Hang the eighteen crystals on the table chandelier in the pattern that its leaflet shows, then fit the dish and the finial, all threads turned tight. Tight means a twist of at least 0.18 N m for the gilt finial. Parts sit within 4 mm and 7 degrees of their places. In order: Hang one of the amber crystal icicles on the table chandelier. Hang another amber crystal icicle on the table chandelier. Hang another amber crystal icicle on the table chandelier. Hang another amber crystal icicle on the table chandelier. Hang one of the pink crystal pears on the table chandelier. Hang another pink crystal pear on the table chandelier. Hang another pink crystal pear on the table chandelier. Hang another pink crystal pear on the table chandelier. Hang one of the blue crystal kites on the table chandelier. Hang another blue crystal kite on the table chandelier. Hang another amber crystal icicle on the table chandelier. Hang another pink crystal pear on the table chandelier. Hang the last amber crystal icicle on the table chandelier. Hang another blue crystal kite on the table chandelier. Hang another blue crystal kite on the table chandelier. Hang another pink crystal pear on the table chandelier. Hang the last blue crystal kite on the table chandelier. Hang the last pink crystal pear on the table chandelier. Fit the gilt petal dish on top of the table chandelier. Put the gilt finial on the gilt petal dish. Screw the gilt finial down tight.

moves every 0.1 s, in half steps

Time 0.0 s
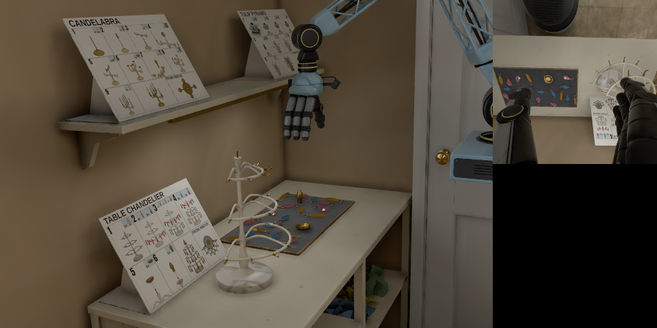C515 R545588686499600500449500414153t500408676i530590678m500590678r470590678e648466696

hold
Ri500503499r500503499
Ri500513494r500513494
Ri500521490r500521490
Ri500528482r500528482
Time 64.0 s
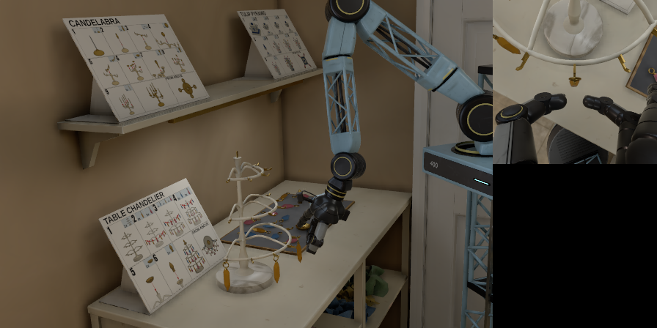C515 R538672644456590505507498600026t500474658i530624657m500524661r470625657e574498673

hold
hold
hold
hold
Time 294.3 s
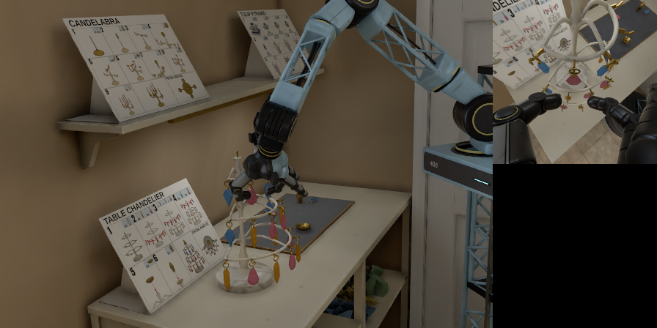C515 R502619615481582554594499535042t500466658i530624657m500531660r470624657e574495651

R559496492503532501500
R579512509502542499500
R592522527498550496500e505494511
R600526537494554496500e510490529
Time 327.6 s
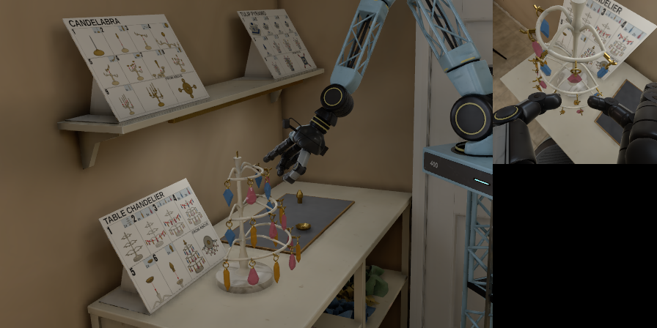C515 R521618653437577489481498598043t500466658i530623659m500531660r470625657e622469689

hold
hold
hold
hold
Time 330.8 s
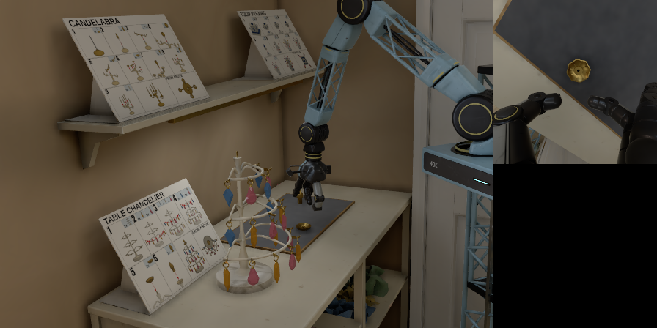C515 R552674740496600502479498598043t500466658i530623659m500532660r470625657e591498707

R508522529504500494500e476524501
R504510516503502496500e484514495
R501504506e491506496
R501502502502500499500e495502496
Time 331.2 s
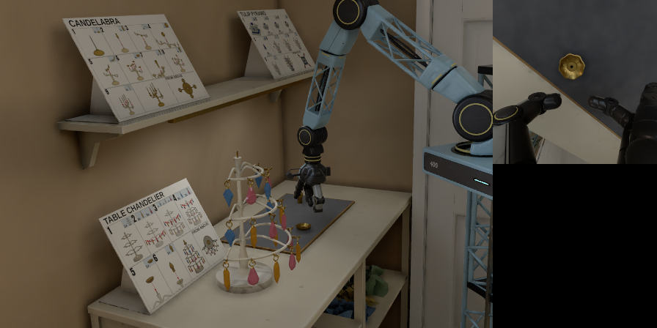C515 R553676743499600503480497598043t500466658i530623659m500532660r470625657e588501708

Re498500496
hold
hold
Rt500494507m500507506
Rt500477518m500525517
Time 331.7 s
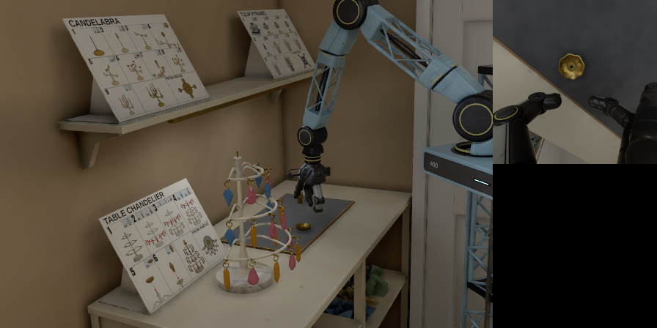C515 R553676743499600503480497598045t500465659i530623659m500533661r470625657e587501707

Rt500458520m500546519
Rt500451512m500550511
Rt500461503
Rt500479498m500517498
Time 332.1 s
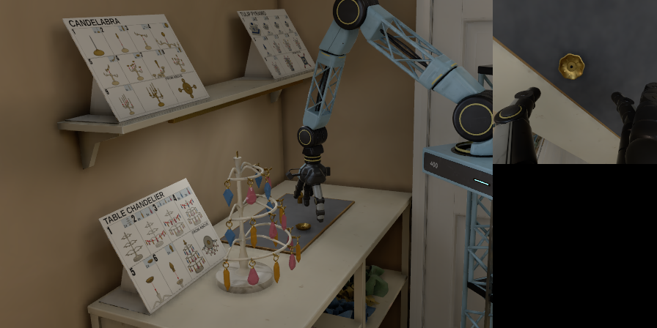C515 R553676743499600503480497598146t500417678i530623659m500585679r470625657e587501707

Rt500491498m500505499
hold
Rt500500499i500502498m500498500
R499500498t500504499m500495500
R497502499t500507499m500492500
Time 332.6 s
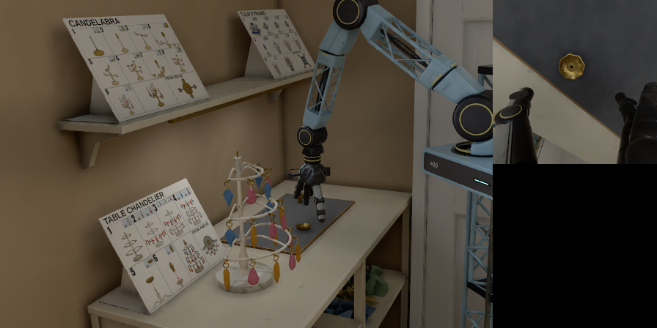C515 R553676743499600503480497598152t500411676i530622660m500587678r470625657e587501707

R495502498500498500500t500509499m500490499
R492502497t500510500m500489500
R490504494500496500500t500510500m500489500
R488506495500496500500t500508500m500490500
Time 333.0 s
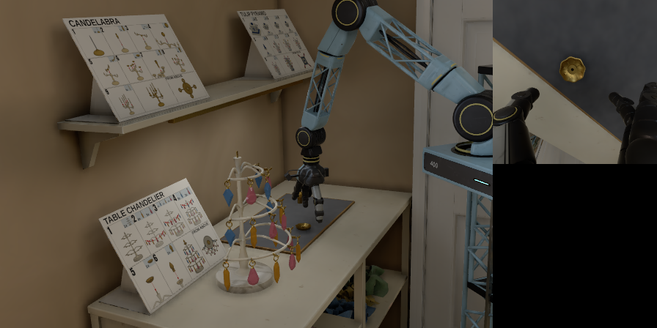C515 R552677742499600503478497597128t500423676i530622660m500574678r470625657e586502707

R486506494500496500500t500506500m500489500
R486506494500496500500t500506500m500489500
R485508492500494500500t500506500m500488500
R486510494500494500500t500507500m500488500
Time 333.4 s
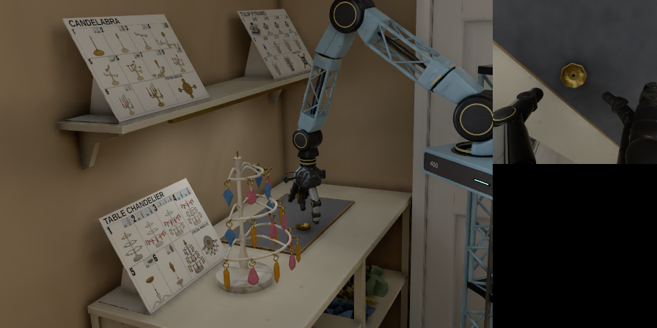C515 R548678741499600503474497597108t500429677i530622660m500560678r470625657e585504706

R486512494500494500500t500508499m500488500
R486512494t500509499m500489500
R484512495502496499500t500509500m500495500
R486514494502496499500t500509500m500495500
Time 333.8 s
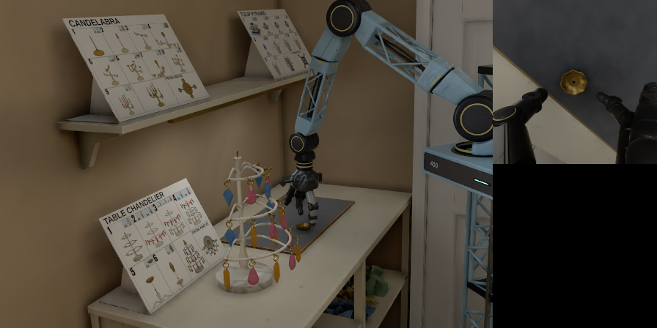C515 R545681740499600503471497596088t500438676i530622660m500550678r470625657e582506706

R487516493500496500500t500509500m500496500
R491516496500496500500t500510500
R492514497t500510500
R494512496500498500500t500499500m500496500
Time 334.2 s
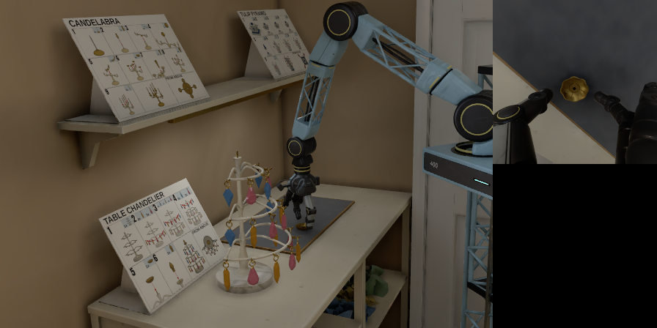C515 R543684739499600503469497595075t500448676i530622660m500546678r470625657e579509705

R496514497t500502500i500501499m500491499r500497503
R500514500t500502500i500503497m500500499r500499500
R500514500t500502500m500500499
R500512500t500504500i500505496m500505501r500501499
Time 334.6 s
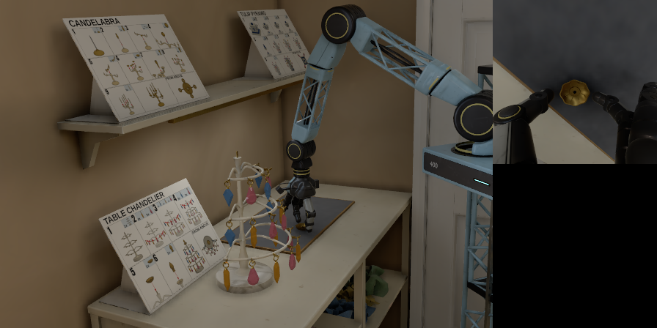C515 R543687739500600503469497595071t500449676i530621661m500543677r470620661e578511706

R500512500r500505496
R500510500r500505496
R500510500i500501499
R500508500
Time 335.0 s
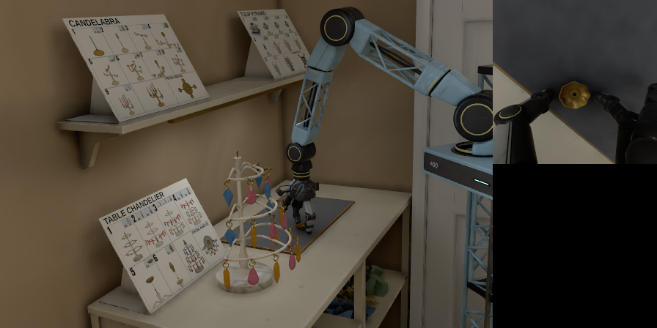C515 R543689739499600503469497595071t500452676i530625657m500546678r470624658e577513707

R502506499
R502508499t500501500
hold
R500508500
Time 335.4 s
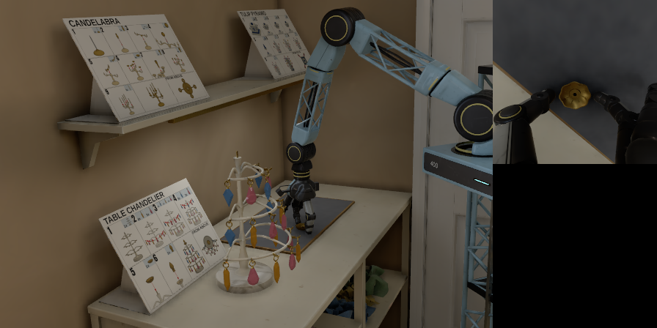C515 R543689739500600502469498595071t500452676i530625657m500546678r470623658e577513708

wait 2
Rt500504500m500496500
Rt500505500m500495500
hold
Rm500495500
Rt500505500m500495500
Rm500495500
Rt500501500m500495500
Rm500495500
Rm500494500
Rt500501500
Rt500501500m500494500
Rm500494499
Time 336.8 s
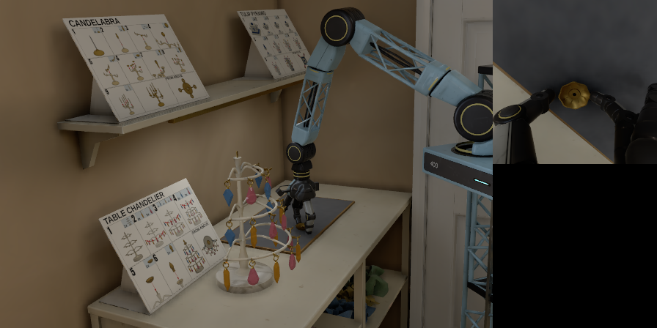C515 R543689739499600502469497595063t500451676i530625657m500538679r470623658e577514708

hold
Rm500494499
Rm500495500
Rt500500501
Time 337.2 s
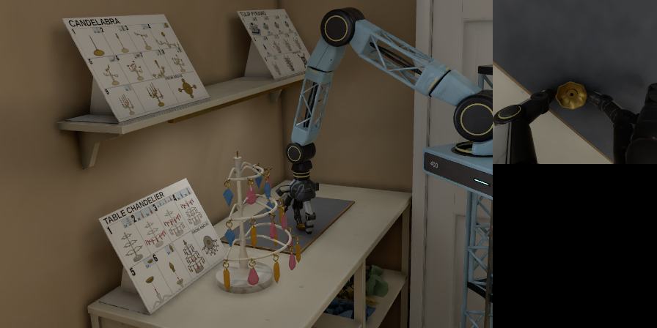C515 R543689739500600502469498595057t500452675i530625657m500532678r470623658e577514708

Rm500496500
Rm500496500
Rm500495500
Rt500503500m500497500r500501499
Rt500507499i500496503m500492498r500498501
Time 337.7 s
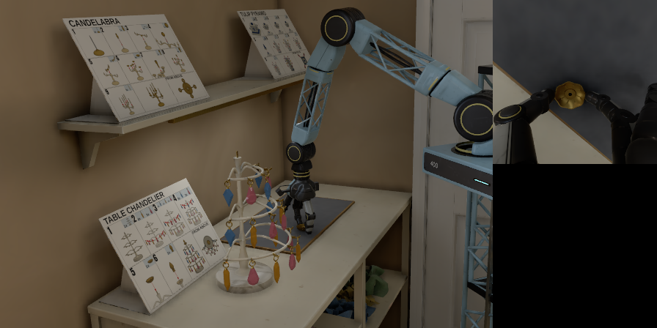C515 R543689739500600502469498595054t500451676i530625657m500529678r470623659e577514708

Rt500511499i500493506m500487496r500494505
Rt500511499i500493506m500486496r500491507
Rt500512499i500492506m500486496r500493506
Ri500492506m500487496r500495504
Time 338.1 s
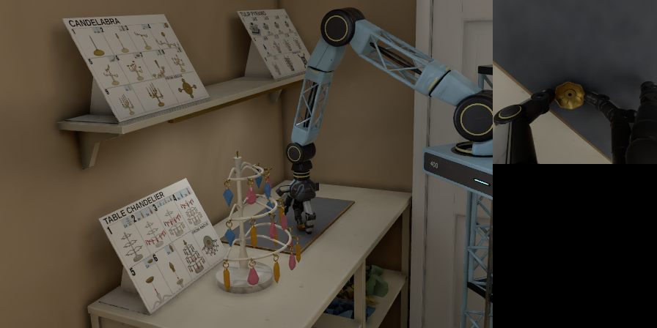C515 R543689739500600502469498595051t500452676i530616664m500527677r470611668e577514708

Ri500492506r500497502
Ri500492505
Ri500492505
Ri500492505r500498501
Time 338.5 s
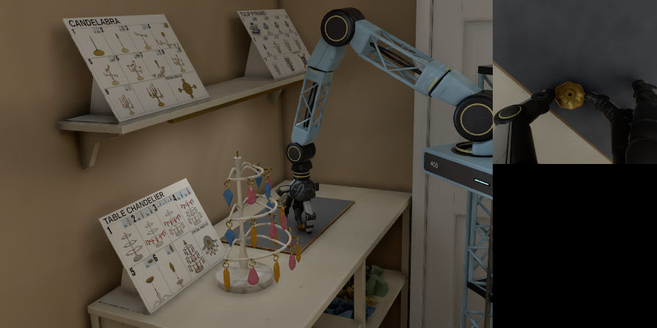C515 R543689739500600502469498595051t500452676i530606671m500527677r470609670e577514708

R500502500i500492505r500497501
R500494500
R499478498504496503500i500496502r500495503
R499456494503494501500r500493504
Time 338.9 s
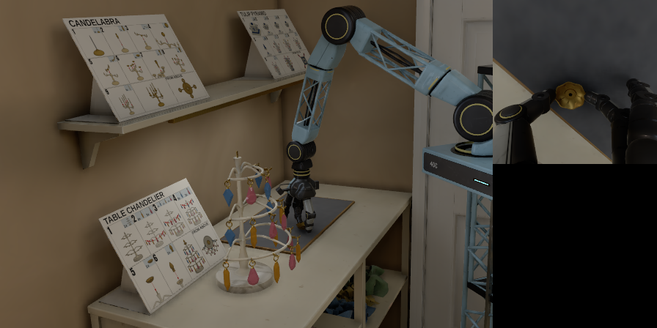C515 R543687739499600503467497594051t500454676i530599675m500527678r470604672e578512707

R496436484501490502500
R489422470501484502500i500498500m500486496r500496502
R484408454500480500500
R477396442500480500500i500497501r500498501e542424445
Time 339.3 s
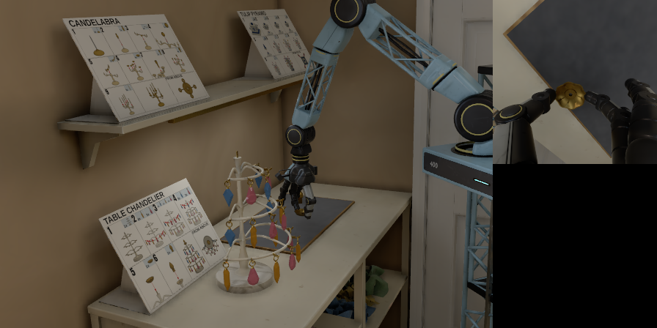C515 R540670732498600503457496590051t500454676i530597675m500527678r470599675e584500700

R473388433499480498500e546422441
R474388430497480499500e549426437
R472390427497478499500e550432434
R471390425500478500500e551438438
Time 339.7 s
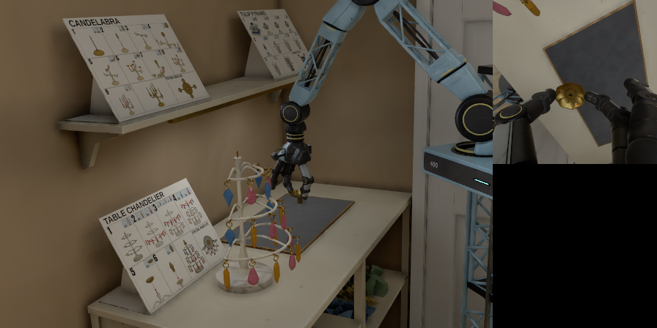C515 R535647717497600502444496583051t500454676i530596676m500527678r470598675e594484687

R467390427500478500500e553444442
R466392425497478499500
R466396423497478499500
R462396421497478499500
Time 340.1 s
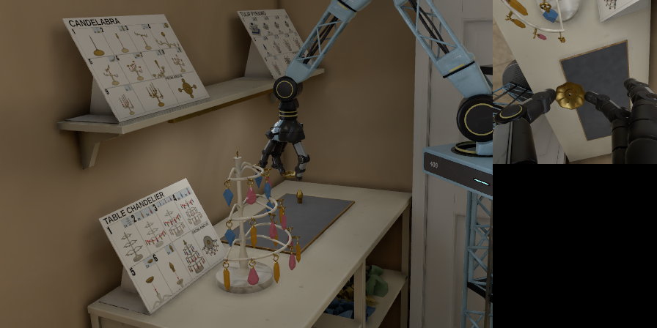C515 R528625702496600502432496573051t500454676i530596676m500527678r470598675e605473675

R459398420498478501500
R457402419497476499500
R452408414497476499500
R445414414497478499500
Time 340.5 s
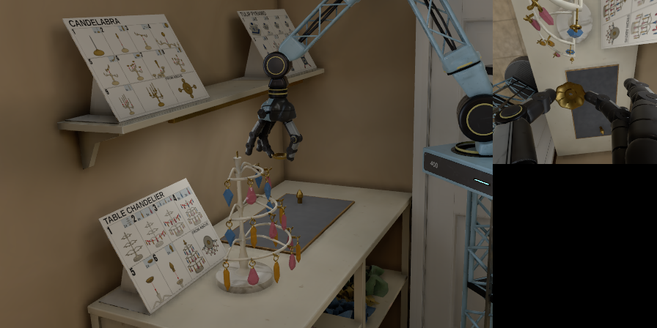C515 R519605684496600500421497561051t500454676i530596676m500527678r470598675e613468667

R438420408498478501500
R431428409500480500500
R427440409502484499500
R423452411501488497500
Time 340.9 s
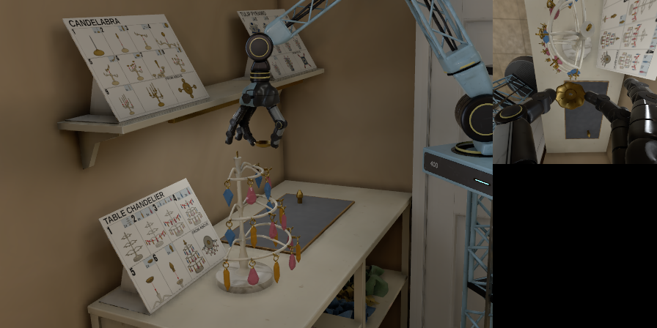C515 R505591666496600500414496550051t500454676i530596676m500527678r470598675e611468661

R432466423501490497500
R446478442502494499500
R465488462e474514493
R480492479e485508501
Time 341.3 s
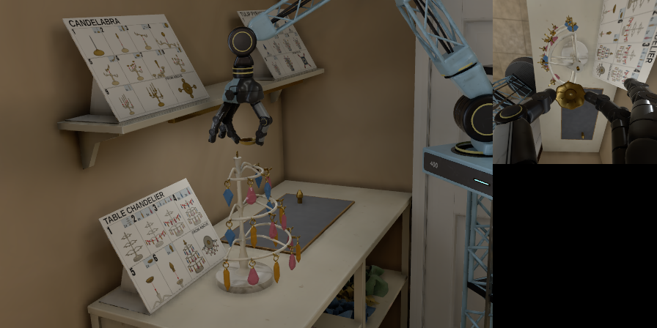C515 R495586655497600501412497547051t500454676i530596676m500527678r470598675e603472657

R489496492500500500500
hold
hold
R502500499
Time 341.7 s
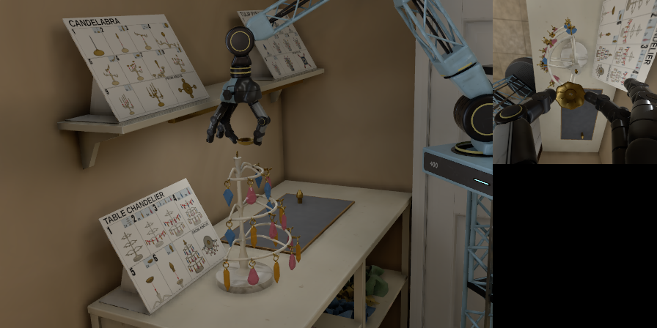C515 R494586654497600502412497547051t500454676i530596676m500527678r470598675e602473657

hold
R494500496
R482500491
R475500481
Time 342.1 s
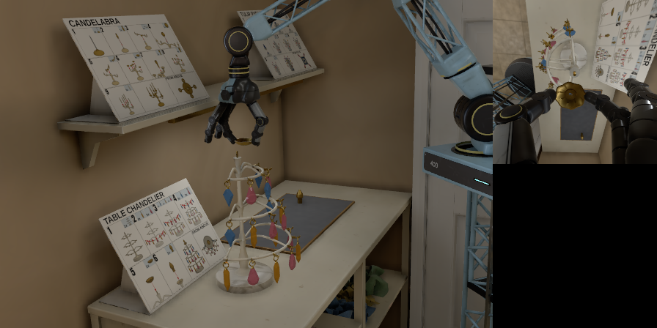C515 R491586653497600501412497547051t500454676i530596676m500527678r470598675e601473657

R475500472
R482502469
R486504473
R490506480
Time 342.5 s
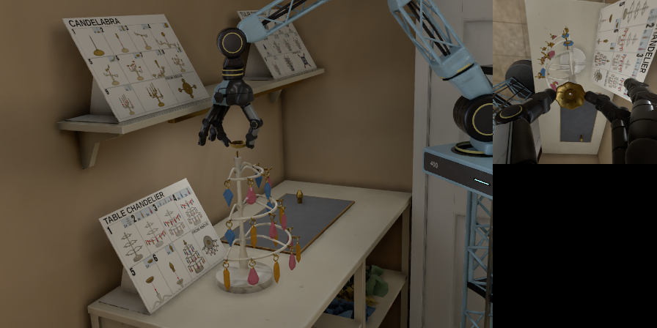C515 R488587647497600502412497547051t500454676i530596676m500527678r470598675e597476655

R495506489
R497506495
R500506500
R500506500
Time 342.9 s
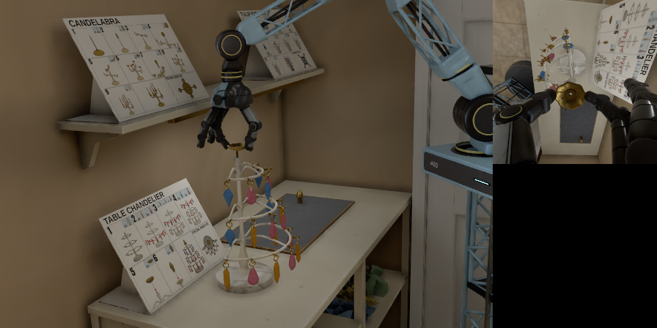C515 R487588646497600501412497547051t500454676i530596676m500527678r470598675e596476655

R500506500
R500506500
R500506500
R501506502
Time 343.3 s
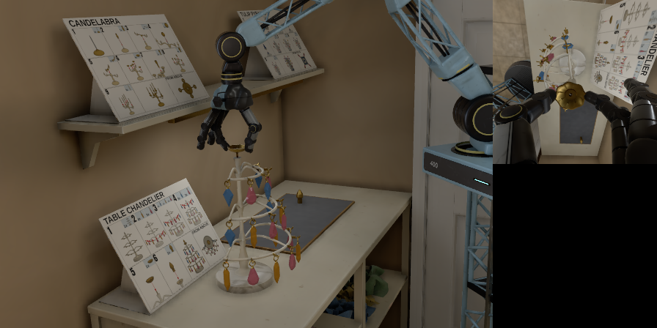C515 R487589646497600501412497547048t500455676i530596676m500526677r470598675e596477655

R501506502
R500504500t500511499i500499501m500487497r500499500
hold
Rr500499500
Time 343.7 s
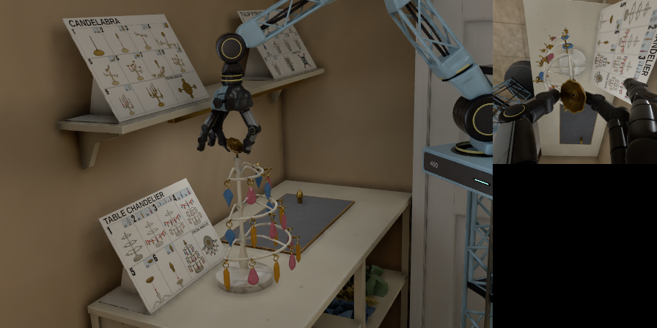C515 R487590646497600501412497547030t500463675i530595676m500515675r470597676e595477655

Rt500509498i500499500m500490497r500498501
Rt500508498m500492498
Rt500507499m500493499
Rt500499502i500531480m500507505r500529481
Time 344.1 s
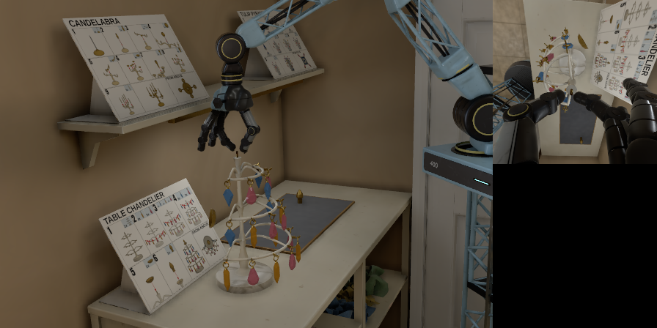C515 R487590646497600501412497547013t500471674i530595676m500507673r470595676e595477655

Rt500500502m500506505
Rt500501502m500503504
Rt500503501
Rt500504500i500502498m500496500r500503497
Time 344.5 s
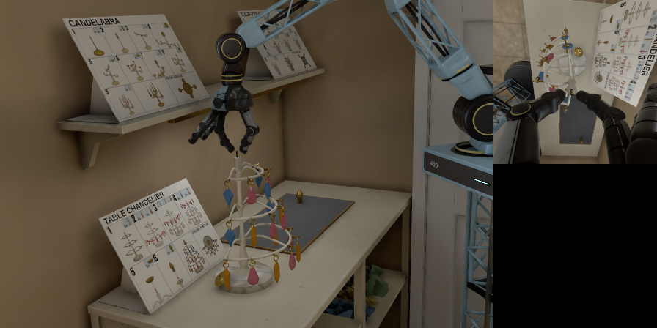C515 R487590646497600501412497547018t500471676i530625657m500512678r470624658e595477655

Rt500505500m500495500
Rt500505500
Rt500505500m500497500
Rt500504500m500498500
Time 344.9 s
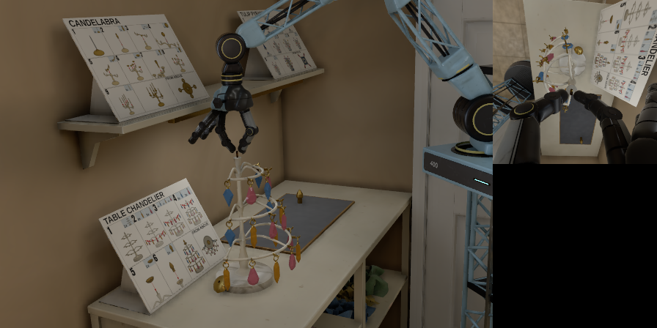C515 R487590646497600501412497547008t500476676i530624657m500507678r470625657e595477655

Rt500505500
Rt500505500
hold
Rm500509500
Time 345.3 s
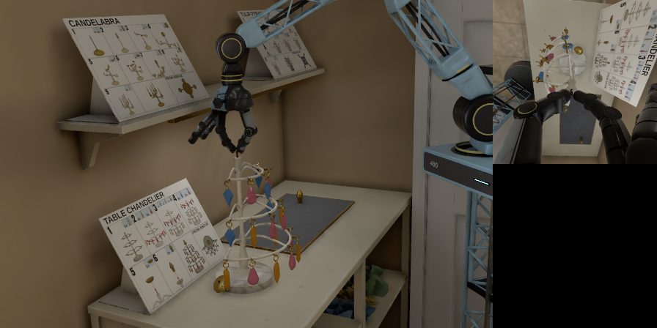C515 R487590646497600501412497547003t500481676i530625657m500507678r470625657e595477655

Rt500498500m500513500
Rt500494500m500515500
Rt500490500m500514500
Rt500488500m500513500
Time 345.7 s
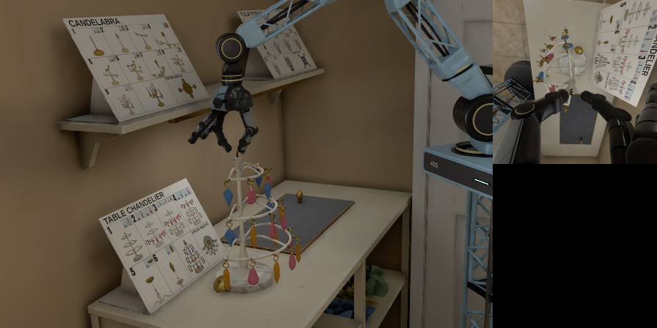C515 R487590646497600501412497547024t500475676i530625657m500523678r470625657e595477655

Rt500488500m500512500
Rt500488500m500512500
Rt500488500m500512500
Rt500487500m500512500
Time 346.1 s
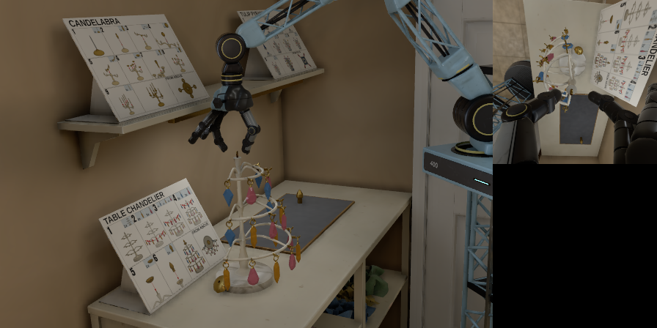C515 R487590646497600501412497547052t500462676i530625657m500537678r470625657e595477655

Rt500489500m500511500
Rm500507500
hold
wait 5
R500498500
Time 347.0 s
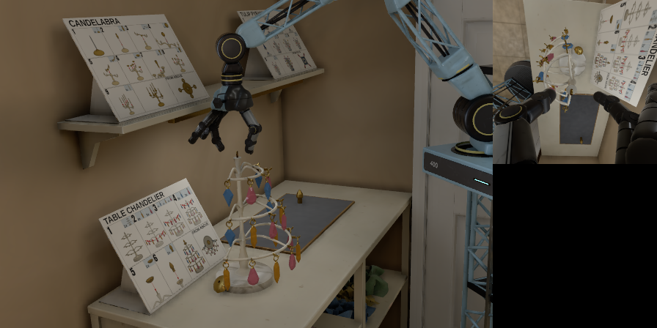C515 R487590646497600501412497547069t500453676i530625657m500545678r470625657e595477655

R500494500
R500488500
R502482499
R500476500
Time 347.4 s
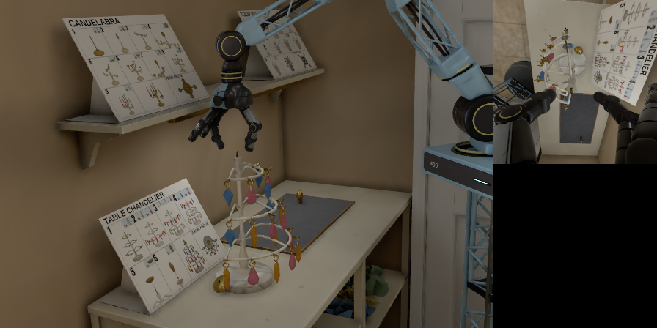C515 R487588646497600501412497547069t500453676i530625657m500545678r470625657e596476655

R500470500
R500466500
R500462500
R500460500
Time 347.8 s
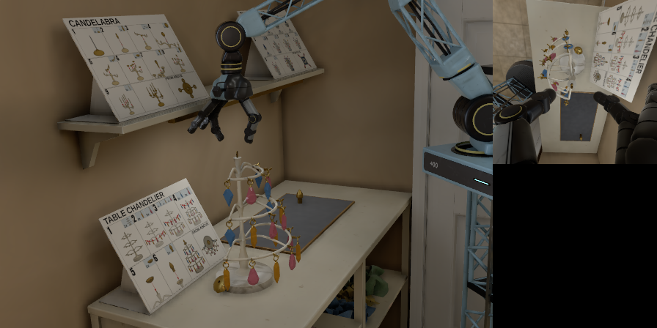C515 R487581646497600501412497547069t500453676i530625657m500545678r470625657e598475654

R500462500
R500468500
R500474500
R500480500
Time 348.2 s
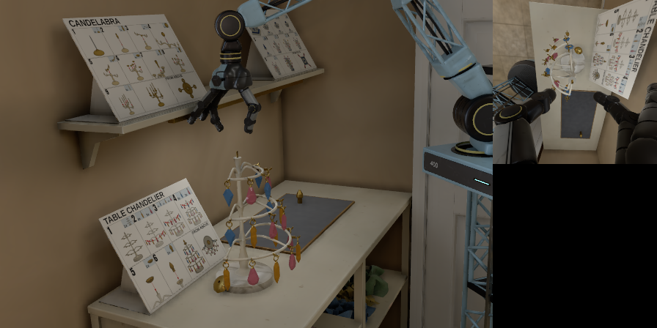C515 R487575646497600501412497547069t500453676i530623658m500545678r470623659e600474654

R498484501
Ri500502498
Ri500503497
Ri500504496r500504497
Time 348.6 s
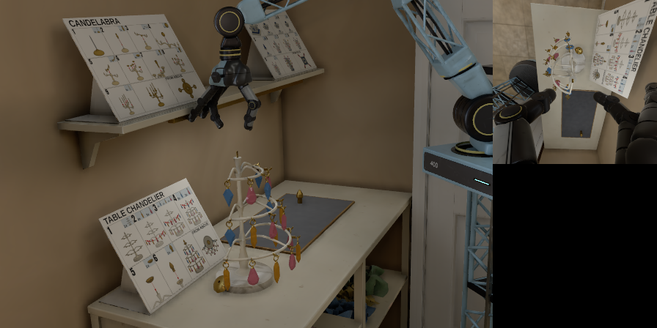C515 R487573646498600501412498547069t500453676i530622659m500545678r470621660e600474654

hold
Ri500504497r500506495
Ri500505496r500505495
hold
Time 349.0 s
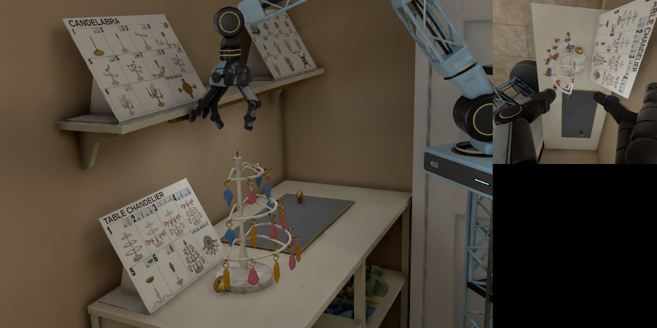C515 R488573646498600501412498547069t500453676i530623659m500545678r470622660e600474654

Ri500505495r500505495
Ri500497503r500502498
Ri500494505r500499501
Ri500495504
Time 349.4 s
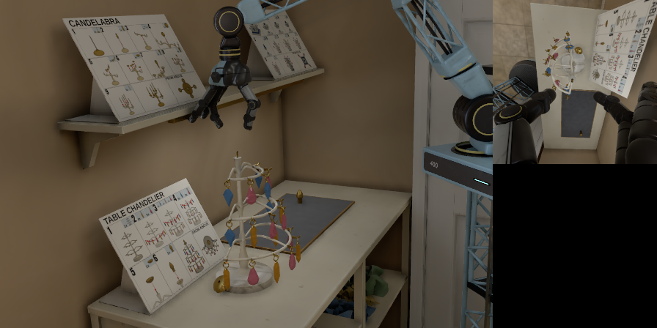C515 R487573646498600501412497547069t500453676i530618663m500545678r470619662e600474654

hold
hold
hold
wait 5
B500500505
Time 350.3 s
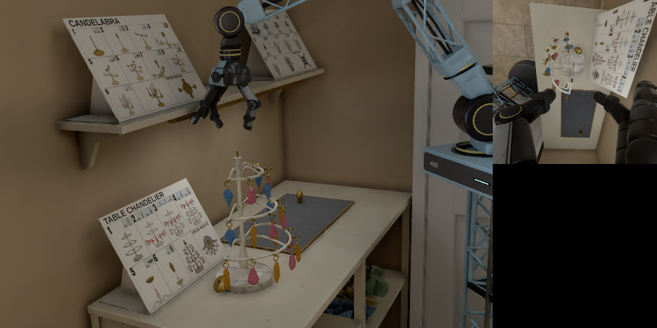C515 R487573646497600501412497547069t500453676i530613667m500545678r470619662e600474654

B500500511
B500500519
B500500527
R501500497 B500500535
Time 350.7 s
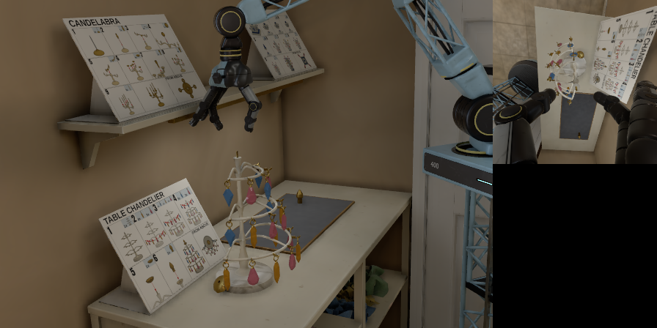C515 R488573637497600501410497543069t500453676i530613667m500545678r470620662e600474650

B500500541
B500500547
B500500553
B500500559
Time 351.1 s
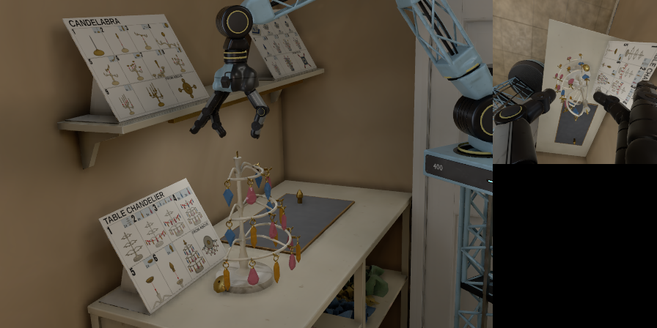C515 R492573612497600501405497530069t500453676i530613667m500545678r470620662e602474640

R501500498 B500500565
B500500570
B500500573
B500500576
